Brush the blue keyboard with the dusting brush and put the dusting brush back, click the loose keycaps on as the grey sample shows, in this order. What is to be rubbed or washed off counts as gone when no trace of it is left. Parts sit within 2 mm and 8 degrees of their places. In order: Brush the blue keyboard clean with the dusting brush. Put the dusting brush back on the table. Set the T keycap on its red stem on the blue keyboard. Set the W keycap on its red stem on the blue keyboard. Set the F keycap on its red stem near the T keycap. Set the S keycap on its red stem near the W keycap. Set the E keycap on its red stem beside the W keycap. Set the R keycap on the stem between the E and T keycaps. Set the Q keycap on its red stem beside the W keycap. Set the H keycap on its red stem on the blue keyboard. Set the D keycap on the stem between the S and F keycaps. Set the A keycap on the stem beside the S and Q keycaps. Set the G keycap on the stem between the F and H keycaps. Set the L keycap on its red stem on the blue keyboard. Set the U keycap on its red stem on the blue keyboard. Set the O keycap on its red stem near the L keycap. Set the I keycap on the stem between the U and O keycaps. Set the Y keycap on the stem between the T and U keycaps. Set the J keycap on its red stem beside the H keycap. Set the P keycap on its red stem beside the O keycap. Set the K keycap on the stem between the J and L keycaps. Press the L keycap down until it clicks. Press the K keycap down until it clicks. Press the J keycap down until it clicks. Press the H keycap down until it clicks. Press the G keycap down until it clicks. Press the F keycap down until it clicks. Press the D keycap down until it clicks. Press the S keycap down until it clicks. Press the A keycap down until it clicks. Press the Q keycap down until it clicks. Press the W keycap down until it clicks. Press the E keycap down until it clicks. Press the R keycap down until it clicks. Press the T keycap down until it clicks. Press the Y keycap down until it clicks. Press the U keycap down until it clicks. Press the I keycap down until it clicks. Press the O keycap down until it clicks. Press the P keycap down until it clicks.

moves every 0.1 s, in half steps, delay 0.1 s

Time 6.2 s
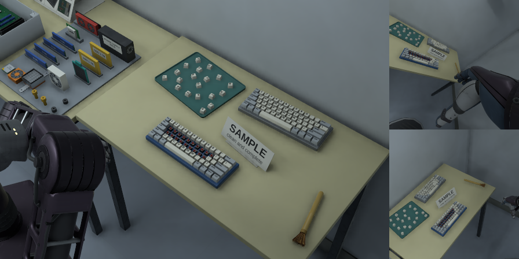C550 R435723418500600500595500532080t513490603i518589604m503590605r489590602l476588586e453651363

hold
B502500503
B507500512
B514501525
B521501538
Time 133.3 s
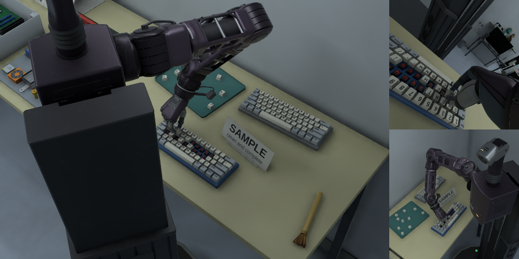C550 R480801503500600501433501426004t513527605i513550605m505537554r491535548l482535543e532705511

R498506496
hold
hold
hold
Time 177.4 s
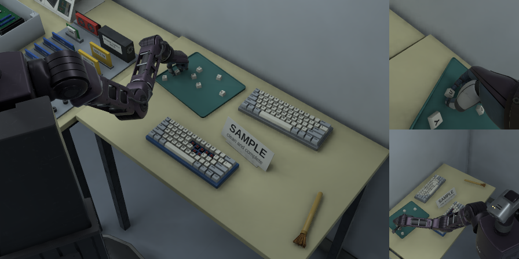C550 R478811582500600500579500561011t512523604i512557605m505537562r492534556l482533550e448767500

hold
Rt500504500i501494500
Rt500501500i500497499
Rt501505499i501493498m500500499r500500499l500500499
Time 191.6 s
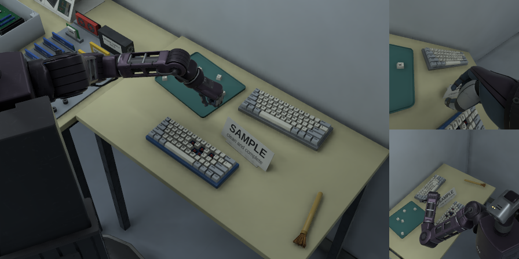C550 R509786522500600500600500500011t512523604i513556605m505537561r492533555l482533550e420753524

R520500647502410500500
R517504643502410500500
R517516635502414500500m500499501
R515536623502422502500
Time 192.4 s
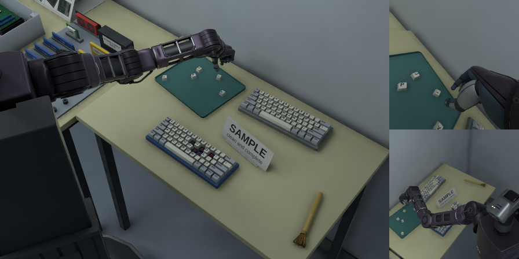C550 R516796572500600499548501588011t512522604i513556605m505536562r492533555l482533550e447749522

R498522504
R498508500502500500500
R498502498
hold
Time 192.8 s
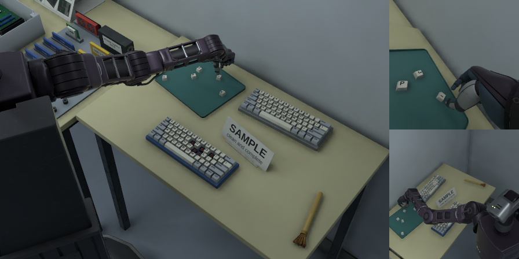C550 R516802575500600499542501591011t512522604i513556605m505536562r492533555l482533550e451749520

hold
R496512498500498500500
R496524500500496500500
R496534500
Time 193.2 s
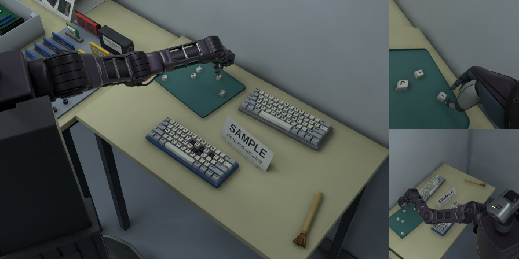C550 R516805575500600499541501591011t512522604i513556605m505536562r492533555l482533550e452749519

R498534500500498500500
R496530498
R496520498
hold
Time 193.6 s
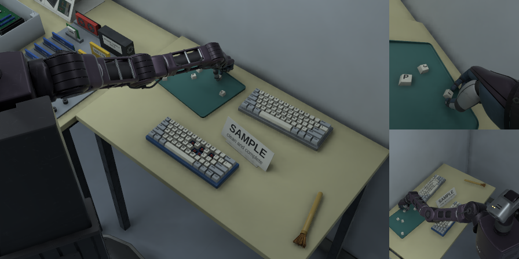C550 R516811575500600499540501591011t512522604i513556605m505536562r492533555l482533550e455750517

hold
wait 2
Rt501504500i500496500
hold
Rt500504500i500496500
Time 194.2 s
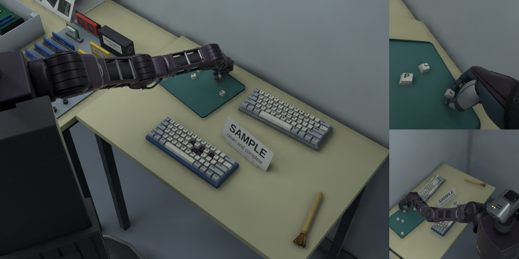C550 R516811575500600499540501591010t512523604i513555605m505536562r492533555l482533550e455750517

Rt500500501i500499500
Rt500504499i500495499m500500499r500501499l501500499
Rt501507498i501493498m500500497r500500498l501500498
Rr500500497
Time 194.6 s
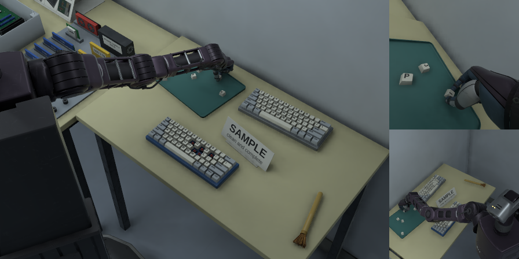C550 R516811575500600499540501591004t513527604i513551605m505536561r492534554l482533549e455750517

R498494498t500507498i501493498m500500497l500500498
R498484498m500500497r500500498l500500498
R497468494500502500500r500500498l500500498
R497450488500506500500m500500497r500500498l500500498
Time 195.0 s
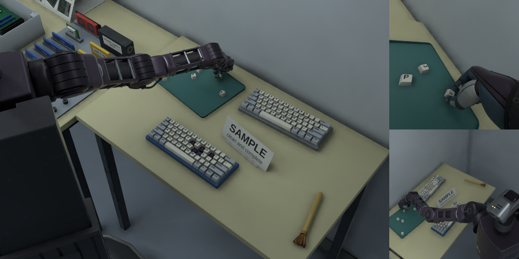C550 R516809575500600499541501591004t512527604i513551605m505537557r492533551l482533547e454750517

R493428472500516500500
R490412457500526500500
R486414433500542500500m500501498r500501499l500501499e424508523
R482430409500556500500
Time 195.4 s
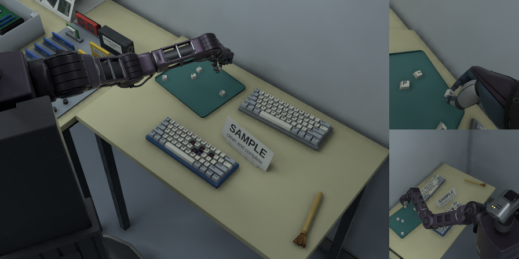C550 R514793567500600500556500583004t512527604i513551605m505537555r492534550l482533545e442752521

R477458386500572500500
R474480370498582502500t501506498r499501499l500501499
R473494362498588502500
R473498358498590502500
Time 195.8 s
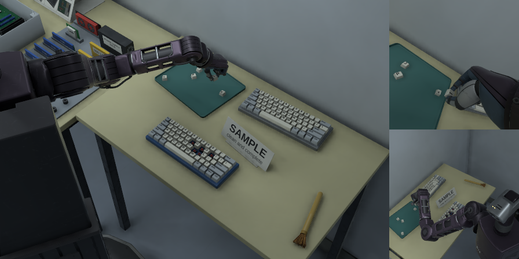C550 R510787543499600501590500544004t512527604i513551605m505538554r491535549l482535544e425755523

R473500358496592500500e443486511
R473502358496590500500e457478516
R473504360496588500500e473478517
R473512364498586500500
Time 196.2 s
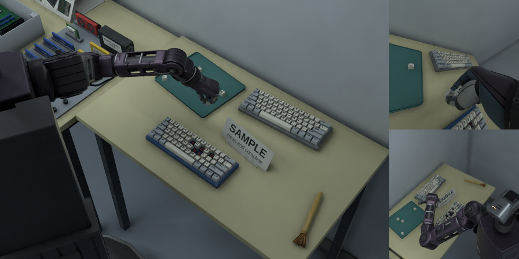C550 R505787519500600501600500492004t513527604i513551605m505538554r491535549l482535544e417753524

R477530378498580500500
R480548393498568500500
R485558421498550500500
R489560445498534500500
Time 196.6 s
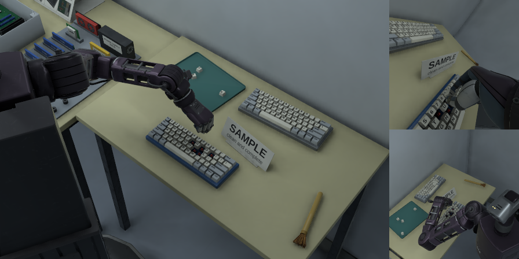C550 R501796495500600501581501442004t513527604i513551605m505538554r491535549l482535544e416752525

R493544472498518500500
R497526488498508500500
hold
hold
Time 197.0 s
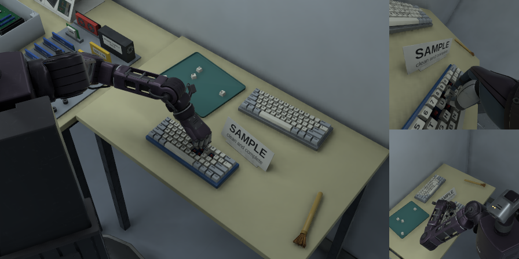C550 R500802491500600500576500435004t513527604i513551605m505538554r491535549l482535544e416753524

R498500498
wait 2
R500502500
R502504500500502500500
R502506500
R500506500
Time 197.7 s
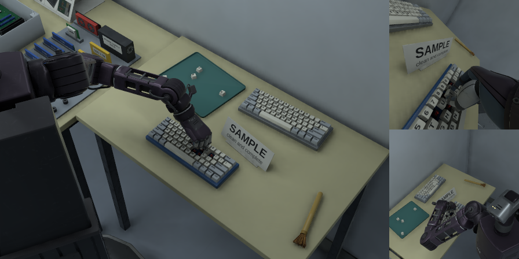C550 R500803491500600500575500434004t513527604i513551605m505538554r491535549l482535544e417753524

hold
hold
hold
Rt501504499i501495499
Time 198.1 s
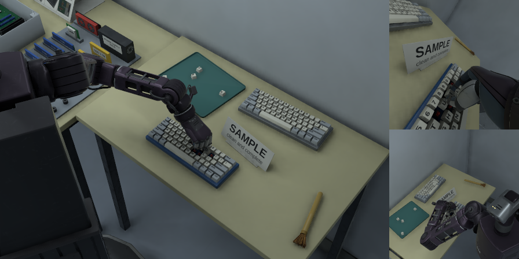C550 R500804491500600500575500434004t513527604i513551605m505538554r491535549l482535544e417754523

Rt500501500i500499500
Rt500499500i500502500
Rt500497500i500503500
hold
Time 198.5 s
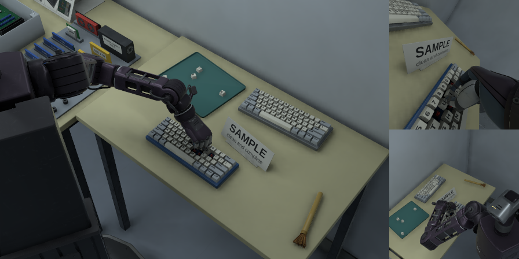C550 R500803491500600500575500434006t513526604i513551605m505538554r491535549l482535544e417754523

hold
Ri499502500
hold
R498498498i499502500
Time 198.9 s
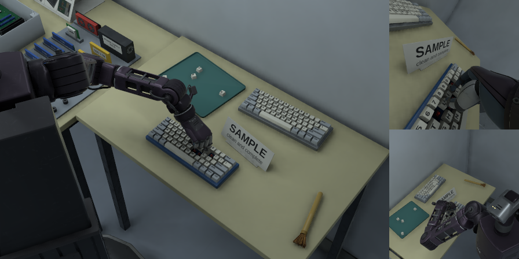C550 R500804491500600500575500434009t513524604i513554605m505538554r491535549l482535544e417754523

R498492500500498500500
R495484509500492500500m500500501r500500501l500500501
R487476529500476500500i500501500m500498503r500499504
R477474554500456500500m500499503l501498503
R466478584500430500500t500499500m500498504r500500503l501498503
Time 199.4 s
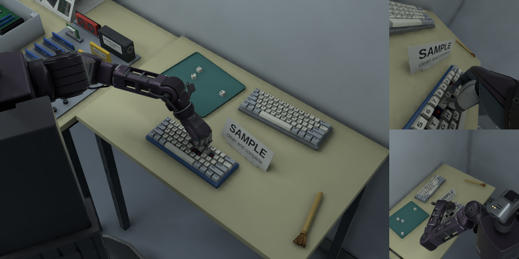C550 R499800495500600500582500442010t513523604i512556605m505536556r491534551l482535545e412753523

R458486604500412500500m500500505r500500503l500500502e434498486
R451494617502404500500r500500502l500500502e442478501
R453498619502402500500m500501503r500500502e459468512
R453500619502402500500e473470515
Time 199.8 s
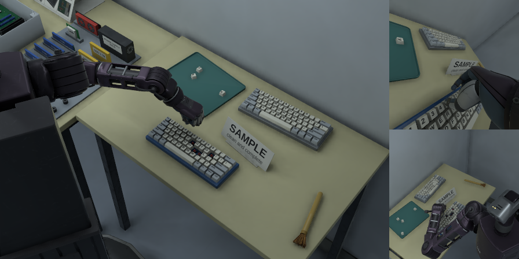C550 R492798512499600500599500489011t512523604i513556605m506536560r491534554l482533548e403752522

R453500619502400500500l500500501e488470519
R453500621502400500500e503464528
R453500621502400500500e517458535
R453498619502402502500e530456537
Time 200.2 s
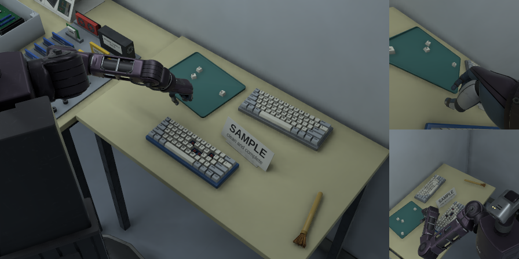C550 R482798539500600499579501561011t512523604i513556605m506536562r491534555l482533550e400743527

R453500617502402502500m500500501e537456535
R453502619500400500500e550450538
R456506611502408500500e560448537
R463512594502422502500e561456530
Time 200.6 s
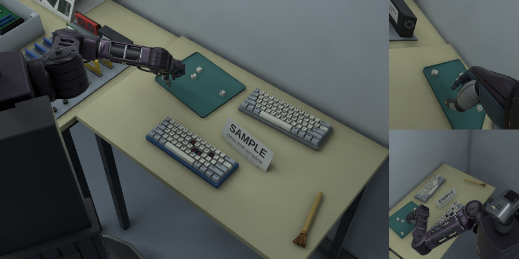C550 R473799563500600499525501597011t512523604i513556605m506536562r491534555l482533550e408734534

R472516569502442502500e552470519
R483514538502466500500e537484511
R492510517502484500500e523490506
hold
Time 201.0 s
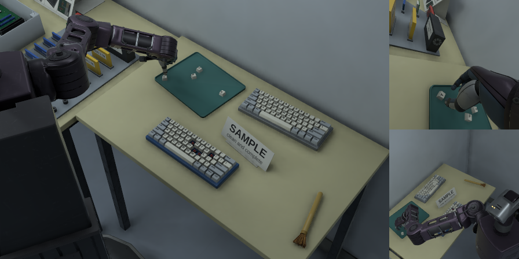C550 R468802575500600499490501599011t512523604i513556605m506536562r491534555l482533550e416730537

hold
hold
R500512496500500500500e510500501
R498524496500498500500e514508499
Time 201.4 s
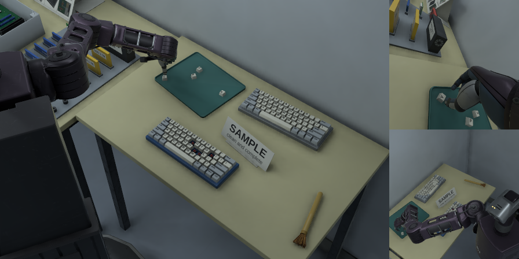C550 R468803575500600500489500599011t512523604i513556605m506536562r491534555l482533550e416729537

R498534498500496500500e516518495
R498536498
R498530498
R498518496
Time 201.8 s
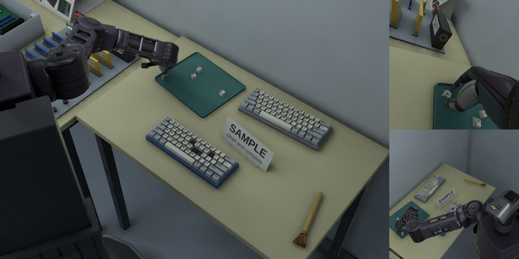C550 R468810575500600499487501599011t512523604i513556605m506536562r491534555l482533550e419733536

R498508498
hold
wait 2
Rt500504500i500496500
hold
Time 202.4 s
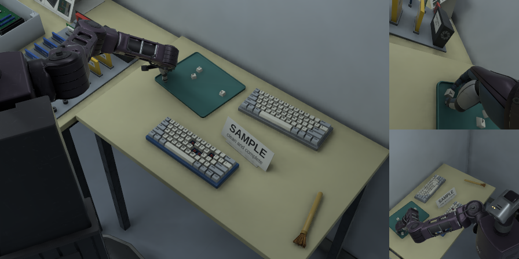C550 R468811575500600500487500599011t512523604i513556605m506536562r491534555l482533550e419734536

Ri500495500
Rt500503500
Rt500503499i500496499m500500499
Rt501506498i501493497m500500497r500500497l501500498
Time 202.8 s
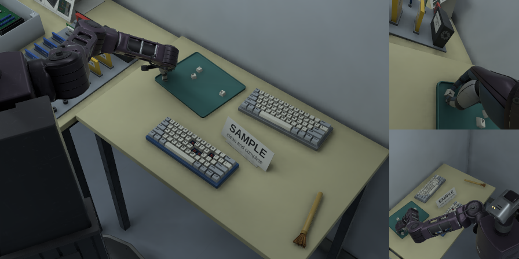C550 R468811575500600500487500599005t513526604i513552606m506536562r491534555l482533550e419734536

R498496498i501494498
R498490498t501507498i501494498m500500497
R499476494500502500500m500500497r500500498l500500498
R503462486500510500500r500500498
